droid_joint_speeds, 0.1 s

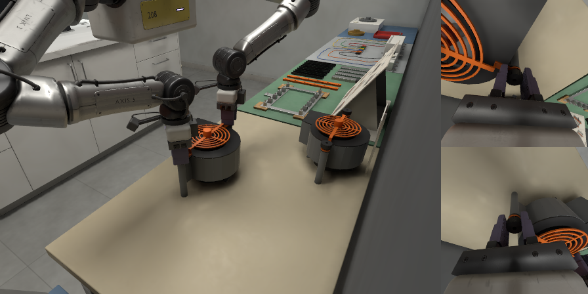R joints 47 62 -82 133 54 -81 26, 311 -257 133, 0 0 -100, -72 69 0, 25. L joints 84 7 -121 116 -111 65 -47, 314 -21 134, 0 0 -100, -31 95 0, 27. Torso joints 501. Base. Camera 711 -693 535, -45 71 -54, 85 53 -1

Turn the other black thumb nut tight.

[-0.28, -0.02, 0.33, 0.00, -0.03, -0.11, 1.94, 1.00, 0.22, -0.17, -0.22, -0.02, 0.08, -0.25, -1.93, 1.00, 0.000, 0.000, 0.000, 0.00]
